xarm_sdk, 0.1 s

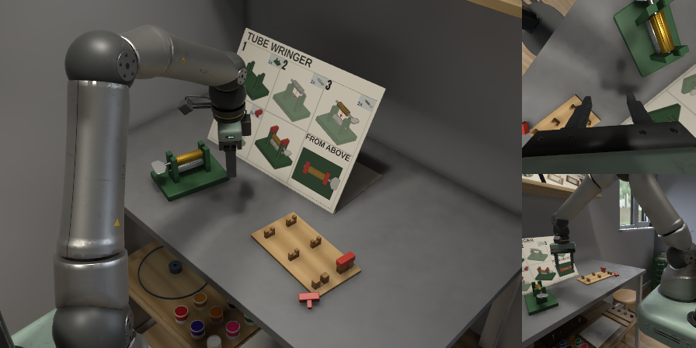R 513 227 989, 0 0 -100, 64 77 0, 58. Camera -186 -593 1823, 54 56 -63, 72 -70 0
arm.set_servo_cartesian([513.1, 226.7, 988.8, 179.8, 0.1, 140.4])
arm.set_gripper_position(448)

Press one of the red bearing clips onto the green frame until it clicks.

arm.set_servo_cartesian([519.5, 177.3, 989.7, 179.8, 0.1, 131.4])
